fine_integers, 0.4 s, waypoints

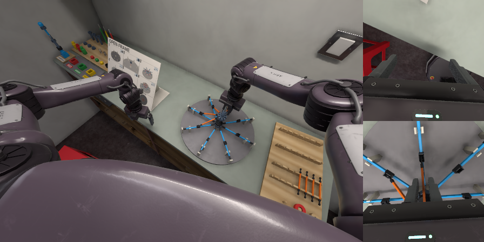R 598 -107 856, 0 0 -100, -35 -94 0, 20. L 436 333 828, 0 0 -100, 0 -100 0, 110. Base. Camera 122 20 1482, 49 13 -86, 26 -96 0
59839,-10692,85622,-30905,5553,61,1973,43584,33327,82803,31398,5,-24,11000,0,0,0

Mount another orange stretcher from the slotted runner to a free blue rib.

59167,-11618,89559,-30975,5569,-200,1973,43584,33337,82801,31402,4,-6,11000,0,2,0
